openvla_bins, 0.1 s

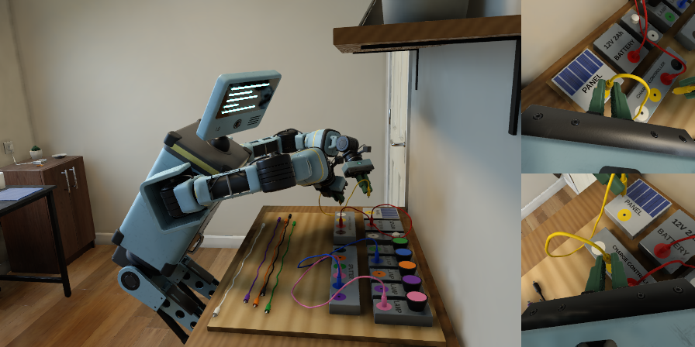R 289 91 1583, 47 57 67, 77 11 -63, 11. L 410 62 1658, 28 86 -43, -94 14 -32, 11. Base. Camera 631, -6 -97 -25

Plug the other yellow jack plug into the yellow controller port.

128 130 129 128 128 128 0 129 130 128 128 128 128 0 128 128 128
